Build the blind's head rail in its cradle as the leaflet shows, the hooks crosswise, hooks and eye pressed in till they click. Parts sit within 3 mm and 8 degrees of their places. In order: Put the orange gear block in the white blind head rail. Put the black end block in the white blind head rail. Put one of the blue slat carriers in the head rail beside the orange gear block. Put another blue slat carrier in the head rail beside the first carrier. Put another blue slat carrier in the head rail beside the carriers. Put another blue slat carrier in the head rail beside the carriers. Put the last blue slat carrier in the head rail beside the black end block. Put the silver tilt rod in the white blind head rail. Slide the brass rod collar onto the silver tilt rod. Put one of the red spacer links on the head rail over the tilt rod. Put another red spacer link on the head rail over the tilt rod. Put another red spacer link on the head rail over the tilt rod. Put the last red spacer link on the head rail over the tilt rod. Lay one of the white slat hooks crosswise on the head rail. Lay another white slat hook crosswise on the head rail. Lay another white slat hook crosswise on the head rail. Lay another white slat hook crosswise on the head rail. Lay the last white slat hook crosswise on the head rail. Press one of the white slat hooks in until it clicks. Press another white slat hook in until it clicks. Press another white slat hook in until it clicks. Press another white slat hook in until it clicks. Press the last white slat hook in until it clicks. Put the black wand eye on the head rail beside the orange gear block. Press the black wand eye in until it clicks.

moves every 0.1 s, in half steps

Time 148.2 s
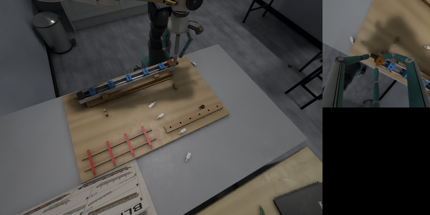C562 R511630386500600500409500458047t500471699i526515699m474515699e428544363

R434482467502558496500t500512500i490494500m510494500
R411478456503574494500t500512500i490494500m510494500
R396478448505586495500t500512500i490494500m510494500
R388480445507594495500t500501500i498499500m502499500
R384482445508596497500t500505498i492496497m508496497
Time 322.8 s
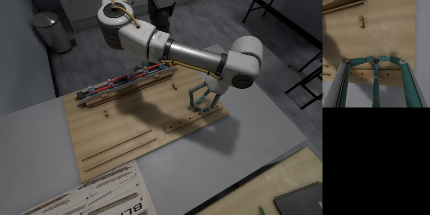C562 R535646336477597504596523483017t500484700i512507699m487507700e466572357

hold
Ri495498500m501500500
Rt500504499i496498499m504498499
Rt500508498i491496497m510495497
R500500502t500509497i491495496m512494496
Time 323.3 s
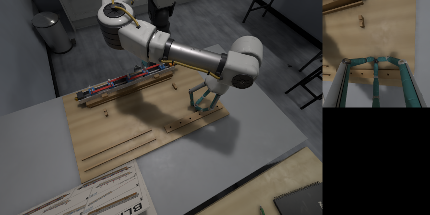C562 R535647336477597504596524483013t500485699i510505699m489506699e466572357

R500488502i491495496
R500476502
R500466502t500506498i490495496
R499462504m510496496
R501470504
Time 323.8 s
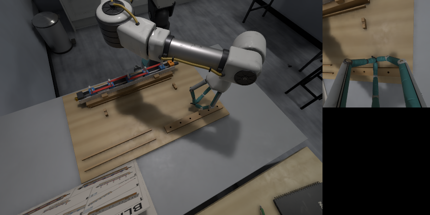C562 R535642336477597504596524483000t500492697i506502697m494502697e465570357

hold
Rt500503500i494498498m506498498
Rt500496503i502503503m498503503
Rt500499503i500501503m500501503
Rt500501502i499500502m501500502
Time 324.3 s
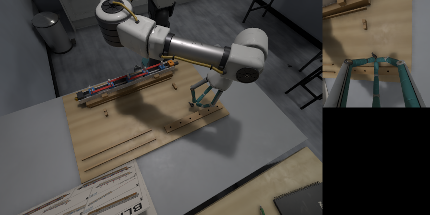C562 R535641336477597504596524483003t500490700i506503700m494504700e466569357

Rt500505500i496498500m504498500
R500496502502498500500t500499500i503502500m497502500
R500488502504488501500t500492500i508505500m492505500
R502480502508474499500i508505499
R502478500512450498500
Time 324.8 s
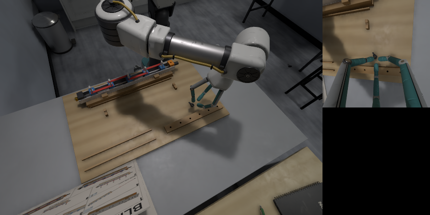C562 R535639336476597505597524491017t500485700i513507699m487507700e466569357

R502484500519430496500
R500492498525414497500
R500496498527406497500
R500496498529402496500
R500496500529402496500e506486501
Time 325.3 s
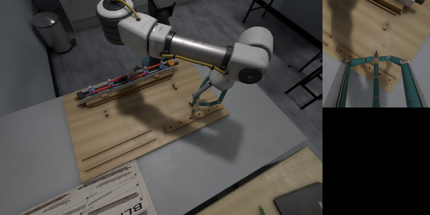C562 R535638335476597507585518550019t500484700i514508699m486508700e467568357

R500496500529402494500e506478501
R500496498527402493500
R500498500527400491500
R500498500529400492500
R500498500529400492500
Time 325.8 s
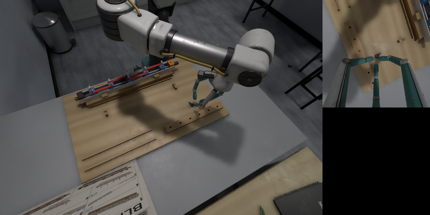C562 R535638335476597509536500593019t500484700i514508699m486508700e467565357

R500496498529402492500
R500496498529402492500
R500496500529402492500
R502498500530402490500
R502498500528402489500
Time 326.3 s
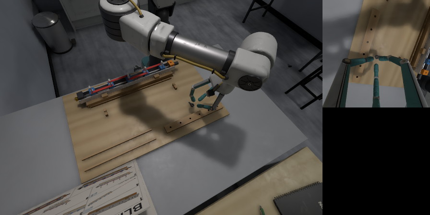C562 R535638334475596512470481594019t500484700i514508699m486508700e469565357

R502496500528402489500
R500496500530402488500
R500496498530402488500
R500496498530402488500
R500498498530402488500
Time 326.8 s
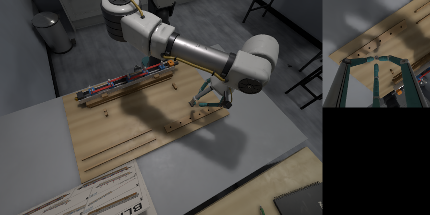C562 R535638334474596514419471550019t500484700i514508699m486508700e470565357

R500496500530402488500
R500498500530402486500
R500496500530402486500
R500496500532402486500
R500496500532402486500
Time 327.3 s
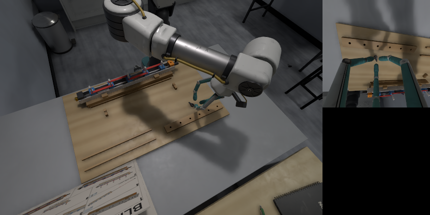C562 R534637333473595516404476483019t500484700i514508699m486508700e471566357

R502498498532402484500
R500498498530404484500
R500496500531404482500
R500496500531404482500e510492499
R500496500533404482500
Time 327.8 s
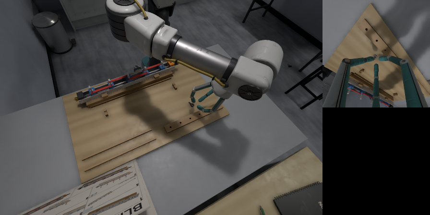C562 R534637333473594519434496425019t500484700i514508699m486508700e473566357

R500496498533402482500e514486502
R502496498533404482500
R500498498531404480500
R500498500531404480500
R500498500531404480500
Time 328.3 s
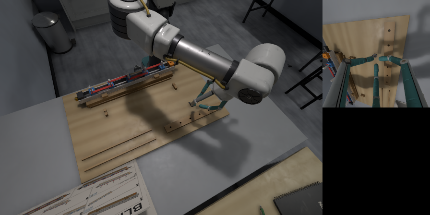C562 R534637332472594521494520402019t500484700i514508699m486508700e474564358

R500496500533404480500
R500496500533404480500
R500498500533406480500
R500498500531410480500
R500498500526424483500
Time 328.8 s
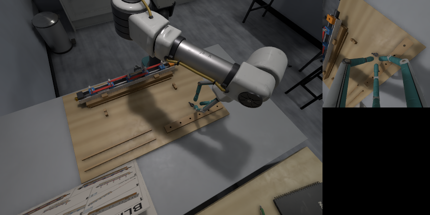C562 R534637332472593523555536424019t500484700i514508699m486508700e476565358

R500496502518446486500e506522501
R500496502509468493500
R500498502504486497500
hold
R501498504
